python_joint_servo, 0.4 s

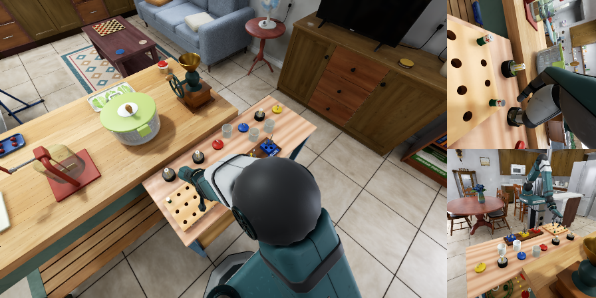R joints -86 39 117 -24 -41, 110 562 90, 41 24 -88, -47 88 2, 11, tips 15 28 124, 15 66 126, 7 43 74. Torso joints 726. Base. Head 50 57. Camera -15 227 805, 35 42 -84, 77 -64 0
arm.servo_j([-1.502, 0.687, 2.049, -0.410, -0.720])
arm.gripper.move(0.011)
arm.move_thumb(0.015, 0.028, 0.124)
arm.move_index(0.015, 0.066, 0.126)
arm.move_middle(0.007, 0.043, 0.074)
torso.move(0.726)
base.move(0.000, 0.000, 0.000)
head.move(0.872, 0.995)

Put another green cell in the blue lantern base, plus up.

arm.servo_j([-1.512, 0.792, 2.019, -0.490, -0.721])
arm.move_middle(0.007, 0.044, 0.073)
